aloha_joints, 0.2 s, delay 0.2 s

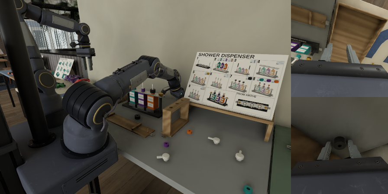R joints -9 82 -14 29 -21 57 45, 753 -160 20, 30 -17 -94, 50 87 0, 46. L joints 20 1 19 104 -21 75 15, 372 298 280, 0 0 -100, -19 98 0, 38. Torso joints 516. Base. Camera -163 -608 444, 72 60 -35, 63 -77 -2
[0.355, 0.024, 0.331, 1.814, -0.368, 1.308, 0.259, 0.35, -0.155, 1.434, -0.238, 0.498, -0.375, 0.993, 0.792, 0.42, 0.516, 0.000, 0.000, 0.000]

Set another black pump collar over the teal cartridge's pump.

[0.355, 0.024, 0.331, 1.813, -0.368, 1.308, 0.259, 0.35, -0.153, 1.440, -0.238, 0.486, -0.374, 1.000, 0.789, 0.20, 0.516, 0.000, 0.000, 0.000]
